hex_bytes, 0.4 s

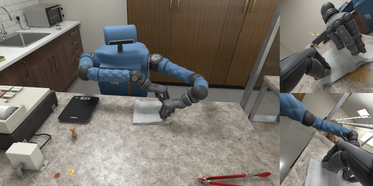R 139 613 827, 34 93 -10, 90 -36 -26, 0, tips 16 39 123, 24 49 124, 6 49 124, -13 41 62. L 126 624 712, -30 95 -2, 95 31 6, 0, tips 15 -40 123, 24 -50 125, 6 -51 125, -13 -40 64. Camera 1552, 0 56 83, 100 0 0

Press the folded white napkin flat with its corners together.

8187FC8A97FD80C803FE57F37F38008008008008008008008008008007E981B8A4800800800FFF80D77F7E48008447EE80084A7E97FF7F87E0
